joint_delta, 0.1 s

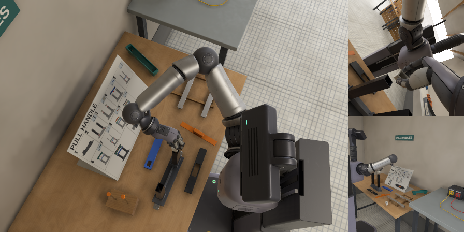R joints 131 48 55 109 -13 -102 -125, 297 -107 257, -29 26 -92, -94 10 33, 16, tips 14 26 105, 17 55 107, 3 54 105, -8 34 56. Torso joints 677. Base. Camera 268 224 1349, 4 -37 -93, -99 -14 1

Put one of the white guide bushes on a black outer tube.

R488503493509486511491485t501522492i500487496m501492497r500500500 B500500500
